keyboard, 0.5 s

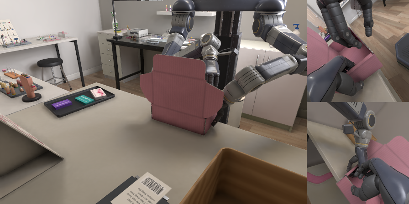R 231 359 784, -5 97 -23, -18 -23 -96, 26, tips 15 26 124, 21 68 125, 4 68 125, -13 68 122, -27 69 109. L 212 442 695, 0 100 1, 80 0 -60, 9, tips 15 -35 124, 21 -59 125, 5 -60 124, -12 -61 121, -27 -58 109. Base. Camera 1242, -1 45 89, 100 2 0

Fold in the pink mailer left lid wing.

R> a55 r8 w19 i7 q19 L> d5 r74 s4 q7 j2 z15 thumb 0 5 1 index 0 -6 1 middle -1 -6 1 ring 0 -5 0 little -1 -10 0
